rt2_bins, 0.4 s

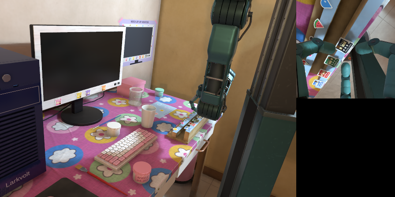R 65 -302 85, 0 -1 -100, -94 34 0, 41, tips 0 -29 136, 25 14 137, -25 14 136. Base. Camera 188 798 548, 14 -92 -36, -98 -19 11

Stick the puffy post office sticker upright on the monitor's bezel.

0 128 129 121 129 127 128 185 128 128 128 128 128 128 128 128 128 128 128 128
